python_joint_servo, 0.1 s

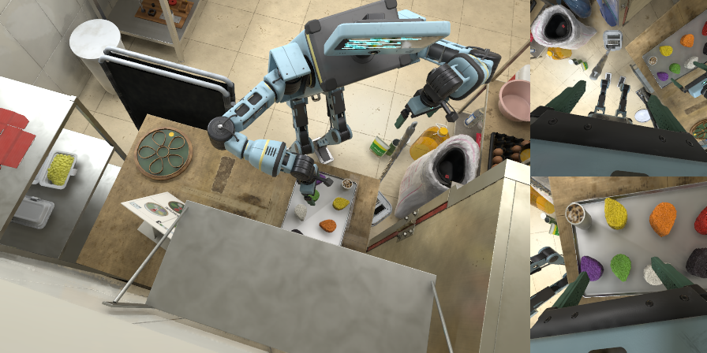R joints 115 73 -87 122 -89 70 -8, 457 -286 899, 18 29 -94, 84 -55 0, 110. L joints 147 14 -72 83 -63 116 -100, 430 40 1203, 0 0 -100, 0 -100 0, 110. Torso joints 374. Base. Camera 798 -651 2247, -32 14 -94, 37 93 1
right.servo_j([2.006, 1.269, -1.513, 2.138, -1.552, 1.224, -0.133])
right.gripper.move(0.110)
left.servo_j([2.569, 0.238, -1.251, 1.455, -1.106, 2.017, -1.740])
left.gripper.move(0.110)
torso.move(0.374)
base.move(0.000, 0.000, 0.000)

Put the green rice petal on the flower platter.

right.servo_j([2.028, 1.251, -1.550, 2.143, -1.572, 1.215, -0.089])
left.servo_j([2.565, 0.240, -1.252, 1.458, -1.107, 2.015, -1.739])
torso.move(0.375)
